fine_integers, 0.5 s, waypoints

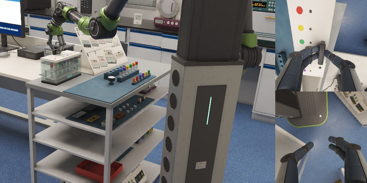R 151 -223 713, 0 0 -100, 100 0 0, 39, tips 0 -29 145, 12 28 147, -12 28 147. L 648 485 1016, -3 -6 -100, 66 75 -7, 9, tips 0 15 145, 12 -11 146, -12 -11 146. Base. Camera -1176 649 1435, 89 -32 -33, -31 -95 7
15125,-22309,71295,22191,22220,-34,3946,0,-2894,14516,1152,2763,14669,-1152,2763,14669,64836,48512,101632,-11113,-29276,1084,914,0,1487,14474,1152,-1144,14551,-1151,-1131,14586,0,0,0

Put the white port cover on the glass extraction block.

15141,-22378,71279,22183,22211,85,3962,0,-2870,14554,1152,2822,14587,-1151,2822,14587,63989,47254,105192,-11225,-29214,1162,3997,0,3238,14551,1151,-2868,14607,-1152,-2911,14641,36,55,-3
